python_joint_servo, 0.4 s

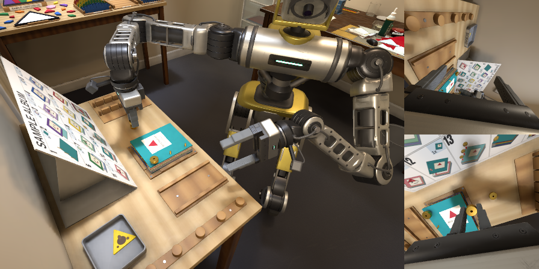R joints 94 91 -86 117 -86 98 -111, 331 -413 96, 0 0 -100, -68 -73 0, 24. L joints 39 19 -53 126 25 -57 120, 415 -94 142, 55 -78 -29, 26 -17 95, 110. Torso joints 288. Base. Camera 796 -59 582, -69 -19 -70, -30 95 4
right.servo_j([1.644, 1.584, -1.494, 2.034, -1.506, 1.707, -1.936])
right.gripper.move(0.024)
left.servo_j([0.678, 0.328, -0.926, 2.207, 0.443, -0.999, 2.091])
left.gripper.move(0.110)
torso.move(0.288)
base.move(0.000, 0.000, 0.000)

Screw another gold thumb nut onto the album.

right.servo_j([1.735, 1.317, -1.585, 2.100, -1.464, 1.672, -2.444])
right.gripper.move(0.000)
left.servo_j([0.680, 0.329, -0.927, 2.207, 0.444, -0.998, 2.093])
